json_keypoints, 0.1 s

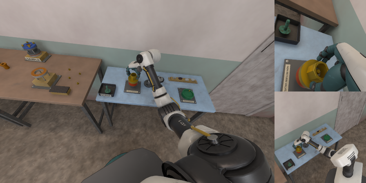R 597 -323 124, 0 -1 -100, 88 47 0, 53, tips 15 13 124, 24 81 126, 6 81 125, -10 41 66, -21 39 59. Base. Head -30 45. Camera 136 -45 656, 49 -35 -80, -49 -87 8
{"arm": {"points": [597.3, -322.0, 244.0, 565.2, -340.1, 124.1, 629.4, -305.5, 123.9], "thumb": [15.2, 13.0, 124.3], "index": [23.8, 81.0, 125.8], "middle": [6.4, 80.8, 125.2], "ring": [-9.8, 40.6, 65.6], "little": [-21.5, 39.4, 59.0]}, "base": [0.0, 0.0, 0.000], "head": [-0.525, 0.787]}

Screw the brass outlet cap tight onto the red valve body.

{"arm": {"points": [598.0, -323.5, 243.8, 576.1, -352.9, 123.9, 618.5, -293.8, 123.8], "thumb": [15.2, 13.1, 124.3], "middle": [6.6, 80.9, 125.3], "little": [-20.9, 39.5, 58.6]}, "base": [0.1, 0.0, 0.000]}
